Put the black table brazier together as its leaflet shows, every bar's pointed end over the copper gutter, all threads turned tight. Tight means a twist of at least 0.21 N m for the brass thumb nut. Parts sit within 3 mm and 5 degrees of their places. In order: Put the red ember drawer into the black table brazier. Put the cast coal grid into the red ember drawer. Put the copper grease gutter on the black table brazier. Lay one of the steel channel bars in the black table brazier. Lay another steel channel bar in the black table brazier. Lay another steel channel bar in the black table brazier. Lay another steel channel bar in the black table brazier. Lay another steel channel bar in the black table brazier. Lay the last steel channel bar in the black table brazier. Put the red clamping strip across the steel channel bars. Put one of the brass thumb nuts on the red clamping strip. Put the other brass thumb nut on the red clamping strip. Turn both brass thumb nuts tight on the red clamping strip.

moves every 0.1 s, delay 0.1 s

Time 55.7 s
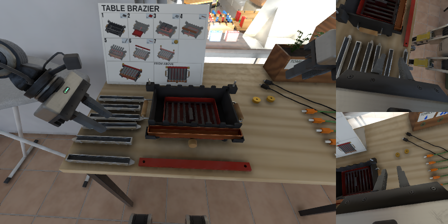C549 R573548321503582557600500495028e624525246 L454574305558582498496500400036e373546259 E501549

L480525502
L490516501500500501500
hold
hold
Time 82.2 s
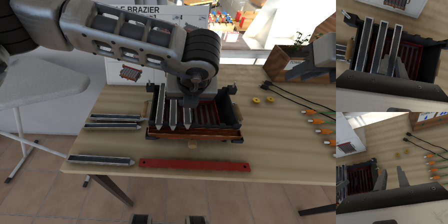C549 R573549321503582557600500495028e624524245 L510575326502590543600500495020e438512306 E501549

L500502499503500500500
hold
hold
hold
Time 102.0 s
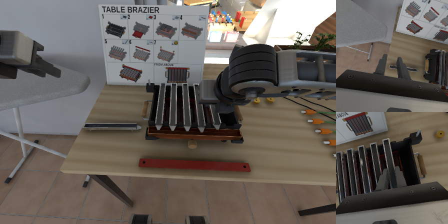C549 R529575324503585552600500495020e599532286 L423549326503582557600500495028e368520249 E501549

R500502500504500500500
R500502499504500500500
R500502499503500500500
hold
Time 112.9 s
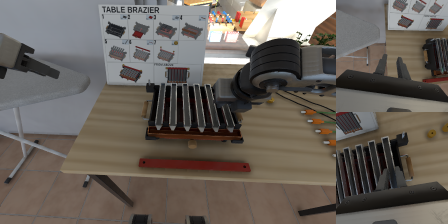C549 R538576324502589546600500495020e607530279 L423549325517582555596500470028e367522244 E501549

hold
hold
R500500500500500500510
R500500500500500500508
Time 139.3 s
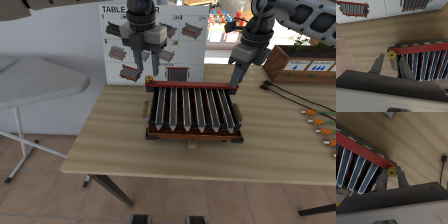C549 R551570342500600500574500567034e597525288 L481562346500600500592500461043e423507303 E501549

hold
L500502500
L500510500
L500518500
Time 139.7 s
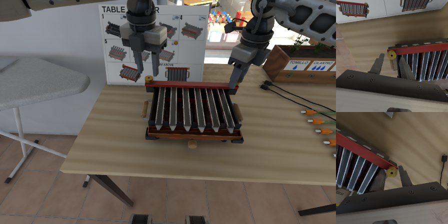C549 R551570342500600500574500567036e597525288 L481562346500600500592500461043e423507303 E501549

L499519500
R500500500500497500500 L500515500500497500500
R500500500500479500500 L500508500500481500500
R500500500500458500500 L500502500500463500500
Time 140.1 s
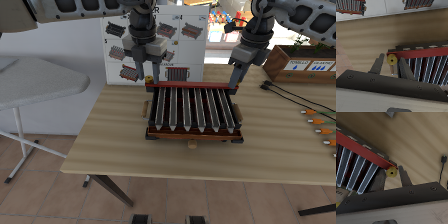C549 R551570342500600500570500571036e597525288 L481570346500600500594500466043e423510303 E501549

R500500500500448500500 L500500500500454500500
R500500500500447500500 L500500500500453500500
R500500500500447500500 L500500500500453500500
R500500500500447500500 L500499500500453500500
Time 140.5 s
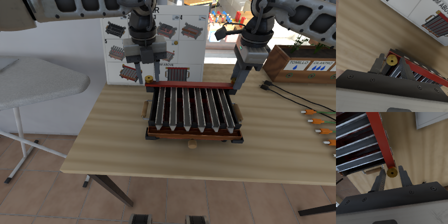C549 R551570342500600500503500600036e597526288 L481570346500600500595500531043e423509303 E501549

R500500500500447500500 L500500500500452500500
R500500500500447500500 L500500500500452500500e503492499
R500500500500447500500 L500500500500453500500
R500500500500447500500 L500499499500453500500
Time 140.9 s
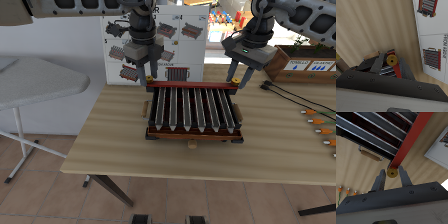C549 R551570342500600500431500573036e598526288 L481570346500600500552500585043e423507303 E501549

R500500500500447500500 L500500500500453500500
R500500500500447500500 L500500500499456500500
R500500500500447500500 L500500500499472500500
R500500500500450500500 L500500500
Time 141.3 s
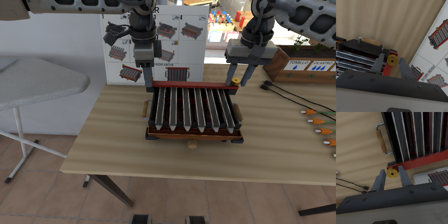C549 R551570342500600500400500503036e598526288 L481570346500600500490500599043e424505302 E501549

R500500500500468500500
hold
L500500500500500500500
R500500500500500500464 L500500500500500500460
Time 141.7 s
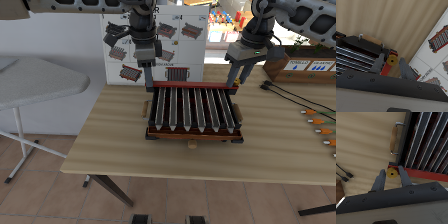C549 R551570342500600500406500465036e598526288 L481570346500600500486500599043e424504302 E501549

L500500500500500500460
L500500500500500500466
hold
R500500501500502500500 L500500500500501500500
R500500501500508500500 L500501499500508500500
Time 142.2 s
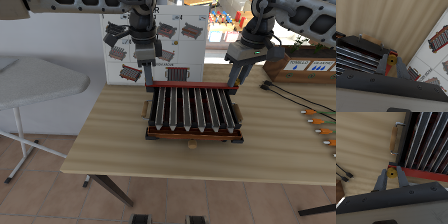C549 R551570342500600500406500465027e598526288 L481570346500600500486500599025e424504302 E501549

R500501500500517500500 L500501499500518500500
R500501500500533500500e500497501 L500502499500533500500
R500501501500547500500 L500502499500547500500
R501501501500554500500 L500502499500554500500
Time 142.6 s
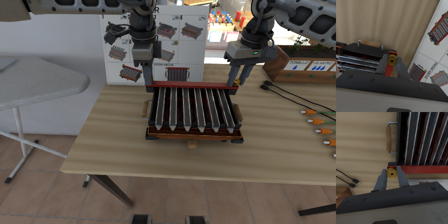C549 R551571342500600500400500491027e598526288 L481570346500600500513500599025e424506302 E501549

R501501501500555500500 L500502499500556500500
R501501501500555500500 L500502499500556500500
R501501500500556500500 L500501499500556500500
R501501500500556500500 L500501499500556500500
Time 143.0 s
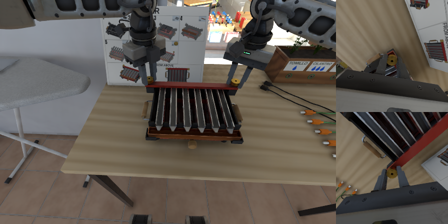C549 R551571342500600500424500565027e597526288 L481570346500600500580500560025e423509303 E501549

R502501500500555500500 L500501499500555500500
R502501500500555500500e501498500 L500501499500555500500
R502501500500555500500 L500501499500556500500
R502501499500555500500 L500501499500556500500
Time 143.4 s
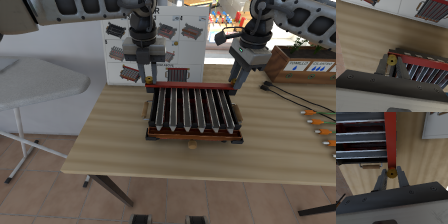C549 R551571342500600500496500600027e597526288 L481570346500600500599500483025e423511303 E501549

R502501499500556500500 L500501499500556500500
R502501499499556500500 L500501499500556500500e500502500
R502501499499555500500 L500501499500555500500
R502501498500555500500e501499500 L500501500500555500500
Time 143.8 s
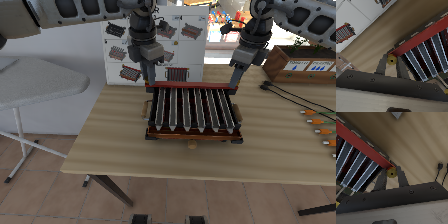C549 R551571342500600500570500571027e597526288 L481570346500600500554500416025e422513304 E501549

R501501498500555500500 L500501499500555500500
R501501498499555500500 L500501499500555500500
R501501498499555500500 L500501499500555500500
R501501498499555500500 L500501500500555500500
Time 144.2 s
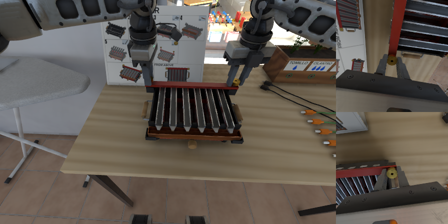C549 R551571342500600500600500498027e597526288 L481570346500600500476500403025e422514304 E501549

R501501498499555500500 L500501500500555500500
R500500498499555500500 L500501500500555500500
R500500498500555500500e501498500 L500501499500555500500
R500500498500555500500 L500501499500555500500
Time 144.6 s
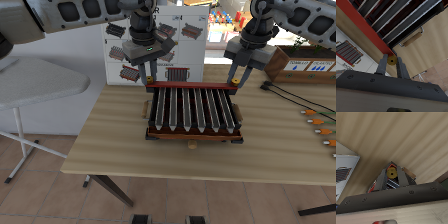C549 R551571342500600500567500426027e597527288 L481570346500600500413500451025e422516304 E501549

R500500499500555501500 L500501499500556500500
R500500499500555501500 L500501500500556500500
R500500499500552500500 L500501500500551500500
R500500499500533500500 L500501499500532500500
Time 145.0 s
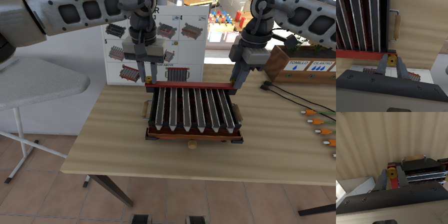C549 R551571342500600500492500400027e597527288 L481570346500600500405500530025e422517304 E501549

L500501499500512500500
hold
R500500500500500500500
R500500500500500500510 L500501500500500500511
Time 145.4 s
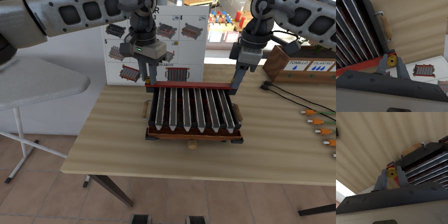C549 R551571342500600500463500407027e597527288 L481570346500600500417500556025e422518304 E501549

R500500500500500500509
L500500500
hold
R500500500500496500500 L500499500500496500500
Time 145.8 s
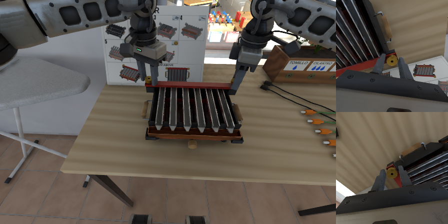C549 R551571342500600500463500407036e597527288 L481570346500600500417500556036e422518304 E501549

R499500500500478500500 L500500500500476500500e500494499
R499500500500459500500 L500500500500456500500
R500500500500450500500 L500500500500446500500
R500500500500448500500 L500500500500444500500
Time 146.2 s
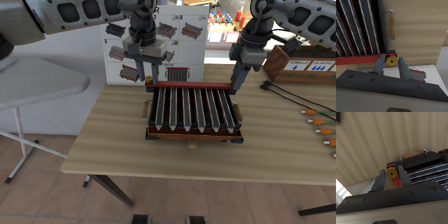C549 R551571342500600500494500400036e597527288 L481570346500600500403500526036e422516304 E501549

R500500500500448500500 L500500500500444500500
R500500500500447500500e501497500 L500500500500444500500
R500500500500447500500 L500500500500443500500
R500500500500448500500 L500500500500443500500
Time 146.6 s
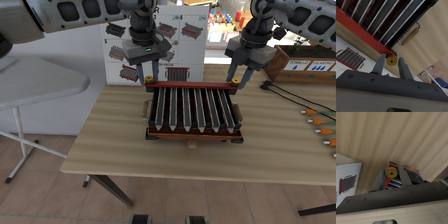C549 R551571342500600500565500424036e597526288 L481570346500600500416500446036e422515304 E501549

R500500500500448500500 L500500500500444500500
R500500500500448500500 L500500500500444500500
R500500500500447500500 L500500500500444500500
R500500500500447500500 L500500500500444500500e500495499
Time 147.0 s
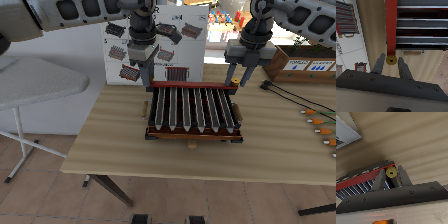C549 R551571342500600500600500491036e597526288 L481570346500600500483500401036e422515304 E501549

R500500500500448500500 L500500500500443500500
R500500500500448500500 L500500500500443500500
R500500500500447500500 L500500500500444500500
R500500500500447500500 L500500500500444500500
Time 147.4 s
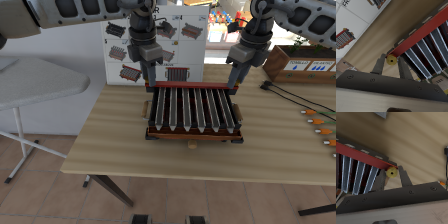C549 R551571342500600500577500564036e597526288 L481570346500600500562500422036e422513304 E501549

R501500500500448500500 L500500500500444500500e502492499
R501500500500448500500 L500500500500444500500
R500500500499448500500 L500499500500443501500
R499500500499447500500e499497500 L500500500500443501500
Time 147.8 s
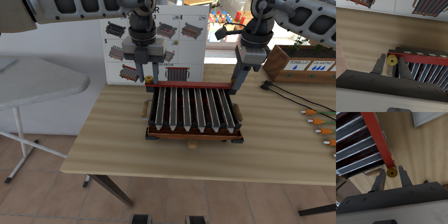C549 R551571342500600500510500600036e597526288 L481570346500600500600500493036e422510303 E501549

R500500500500447500500 L500500501500444500500
R501500500500448500500 L500500500500444500500
R500500500500448500500 L500500500500444500500
R500500500500447500500 L500500500500444500500
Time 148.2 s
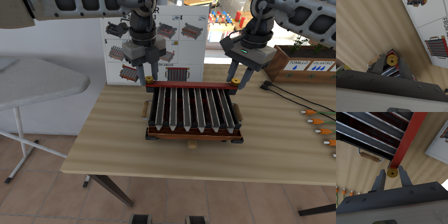C549 R551571342500600500437500578036e597526288 L481570346500600500572500570036e423508303 E501549

R500500500500447500500 L500500500500444500500
R500500500500448500500 L501500500500447500500
R500500500500448500500 L500500500500467500500
R500500500500451500500 L500500500500488500500
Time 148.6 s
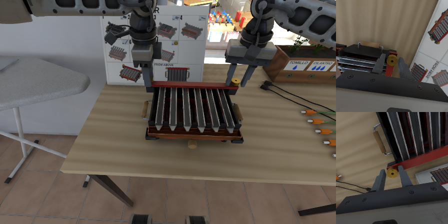C549 R551571342500600500401500511036e597526288 L481570346500600500499500600036e424506302 E501549

R500500500500469500500
hold
R500500500500498500500
R500500500500500500464 L500500500500500500464
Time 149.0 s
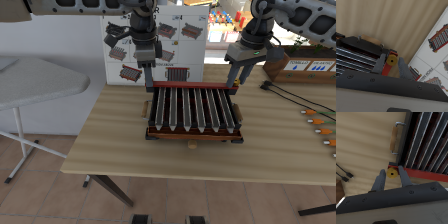C549 R551571342500600500406500465036e598526288 L481570346500600500488500599036e424505302 E501549

hold
hold
hold
R500500500500504500500 L500500499500504500500
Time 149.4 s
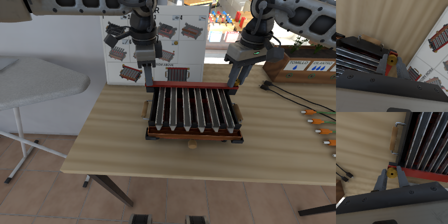C549 R551571342500600500406500465027e598526288 L481570346500600500488500599025e424505302 E501549

R500500500500523500500 L500500499500523500500
R500500500500544500500 L500500499500544500500
R500500500500555500500e500497501 L500500500500555500500
R501500500500557500500 L500500500500557500500
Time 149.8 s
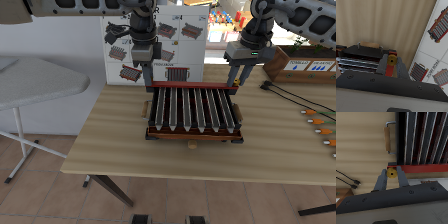C549 R551571342500600500400500497027e597526288 L481570346500600500520500598025e424506302 E501549

R501500500500556500500 L500500500500557500500
R501500500500556500500 L500500500500557500500
R501500500500557500500 L500500500500556500500
R501500500500557500500 L500500500500556500500
